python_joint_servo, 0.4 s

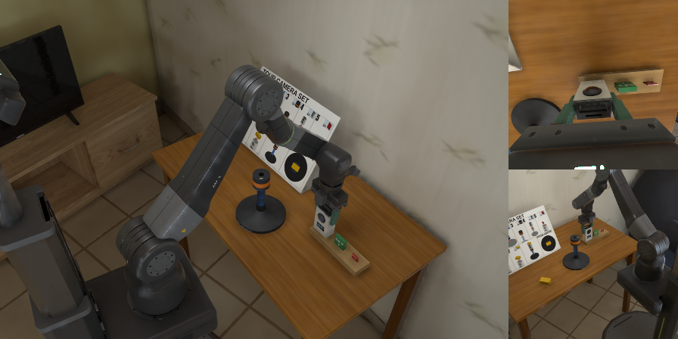R joints -10 53 79 0 48 3, 610 26 96, 0 0 -100, 12 -99 0, 58. Torso joints 440. Base. Camera -45 -709 1165, 35 65 -68, 88 -48 0
arm.servo_j([-0.167, 0.923, 1.385, -0.002, 0.836, 0.053])
arm.gripper.move(0.058)
torso.move(0.440)
base.move(0.000, 0.000, 0.000)

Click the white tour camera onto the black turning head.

arm.servo_j([-0.170, 0.842, 1.383, -0.001, 0.914, 0.046])
arm.gripper.move(0.048)
